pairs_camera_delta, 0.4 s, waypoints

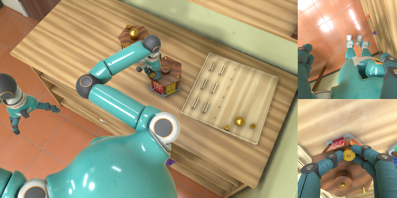R 18 -113 1307, 3 45 89, -63 -68 36, 13, tips 0 -15 144, 12 14 146, -12 16 146. L -392 71 965, 3 45 89, 88 -43 19, 126, tips 0 75 145, 12 -74 147, -12 -74 147. Base. Camera 1257, -3 -45 -89

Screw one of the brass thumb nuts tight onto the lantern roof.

R: position x=+0 y=+0 z=+0 rotation rx=-0.1 ry=+0.5 rz=+0.8 grip=+7 thumb thumb_x=+0 thumb_y=-4 thumb_z=+0 index index_x=+0 index_y=+4 index_z=+0 middle middle_x=+0 middle_y=+4 middle_z=+0 | L: position x=+1 y=+0 z=+0 rotation rx=-0.1 ry=+0.2 rz=+0.0 | base forward=+0 left=+0 turn_left=+0.0
